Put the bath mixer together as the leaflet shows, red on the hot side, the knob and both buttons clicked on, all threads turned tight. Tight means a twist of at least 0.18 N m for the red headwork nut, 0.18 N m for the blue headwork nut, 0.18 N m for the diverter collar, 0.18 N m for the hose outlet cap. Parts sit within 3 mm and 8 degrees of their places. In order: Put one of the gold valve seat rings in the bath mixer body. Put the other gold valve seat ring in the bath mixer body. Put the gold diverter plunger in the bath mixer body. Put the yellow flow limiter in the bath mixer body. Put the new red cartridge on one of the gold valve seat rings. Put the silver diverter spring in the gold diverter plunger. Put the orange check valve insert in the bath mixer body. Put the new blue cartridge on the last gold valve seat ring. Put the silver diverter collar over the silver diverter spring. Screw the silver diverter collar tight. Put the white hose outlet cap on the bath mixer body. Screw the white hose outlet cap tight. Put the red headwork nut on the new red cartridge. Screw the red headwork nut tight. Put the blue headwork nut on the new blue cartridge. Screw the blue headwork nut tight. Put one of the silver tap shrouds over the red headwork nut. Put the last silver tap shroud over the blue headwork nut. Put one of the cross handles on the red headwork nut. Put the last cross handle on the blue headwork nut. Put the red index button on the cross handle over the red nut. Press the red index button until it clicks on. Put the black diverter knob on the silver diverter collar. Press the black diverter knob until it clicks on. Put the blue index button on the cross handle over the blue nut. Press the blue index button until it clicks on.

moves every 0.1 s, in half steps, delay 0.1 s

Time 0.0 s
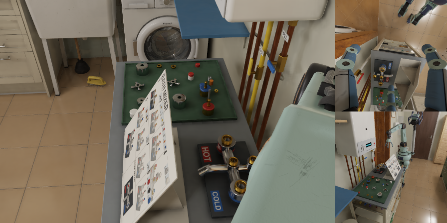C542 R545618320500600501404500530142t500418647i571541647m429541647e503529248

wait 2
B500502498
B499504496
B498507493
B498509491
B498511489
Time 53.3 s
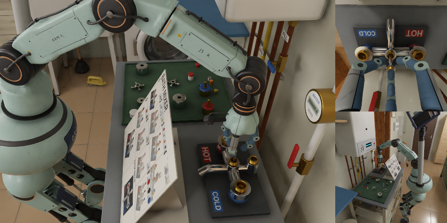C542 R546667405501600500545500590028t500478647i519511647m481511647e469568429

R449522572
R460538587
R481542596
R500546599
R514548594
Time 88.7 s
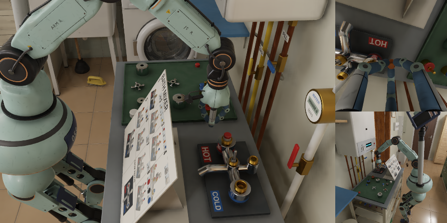C542 R537673435499600500524500597011t500487646i512507646m488507646e466562442

R557476416498524499500
R565494419498522499500
R573506421500516500500
R576510428500508500500
R567508444
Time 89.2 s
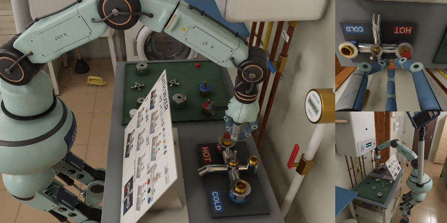C542 R553668413499600501543500590011t500487646i512507646m488507646e474576431

R553506461
R528502480
hold
R503498499
hold
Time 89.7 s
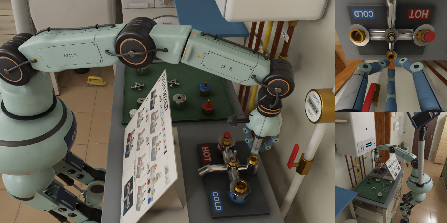C542 R564670404499600501544500590011t500487646i512507646m488507646e481596425

R502500501498500499500
hold
hold
R500516500
R500528500
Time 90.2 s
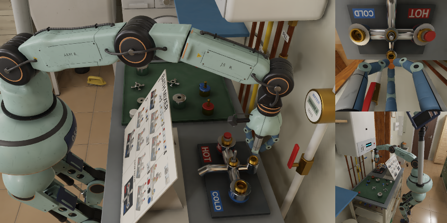C542 R564670404500600500544500590011t500487646i512507646m488507646e481596426

R500532500
R500526500501500498500
R500522500
R500516500
R500510500
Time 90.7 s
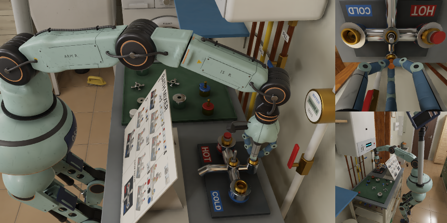C542 R564677404500600500544500590011t500487646i512507646m488507646e482598425

hold
hold
Rt500504498i494497497m506497497
Rt500501499i498499499m502499499
Rt500499500i501501500m499501500
Rt500497500i503502500m497502500
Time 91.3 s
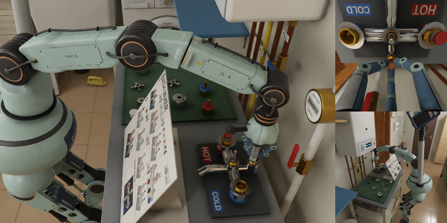C542 R564678404500600500544500590013t500486646i513507647m487507646e482598425

Rt500495500i504502500m496502500
Rt500485500i512507500m487507500
Rm489506500
hold
Ri503502500m497502500
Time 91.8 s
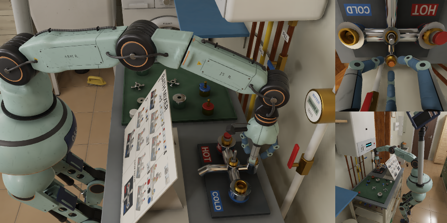C542 R564678404500600500544500590039t500472646i524513647m476514646e482598425

hold
R499496502
R491474506500498500500
R481450514500496500500
R460440531500490500500
R439446548500484500500
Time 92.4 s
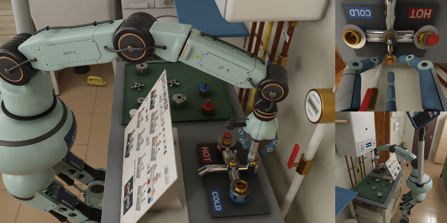C542 R562673405500600500543500590043t500471646i525514647m474515646e480591426

R428472563500480500500
R426502573501478503500
R432528579501476503500
R441538583502476501500
R448540588502478501500
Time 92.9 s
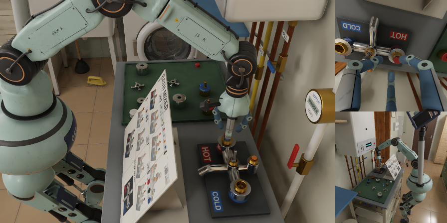C542 R544668422501600500525500597043t500471646i525515647m474515646e468566436

R453538591499478502500
R459530596499482502500
R464522599502486501500
R467516601502492501500
R469514602
